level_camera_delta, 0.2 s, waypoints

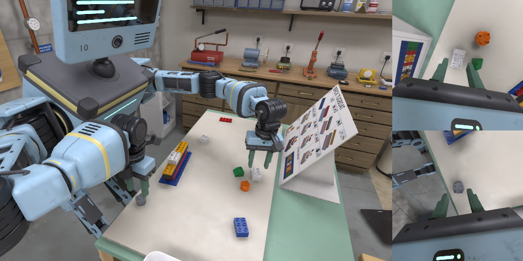R -160 501 481, 0 100 -1, 90 0 -44, 44. L 231 501 610, -1 100 0, -100 -1 8, 44. Base. Camera 571, 1 52 85, 100 -3 0

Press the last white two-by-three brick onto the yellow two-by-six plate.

R503500501500518500500 L500501500
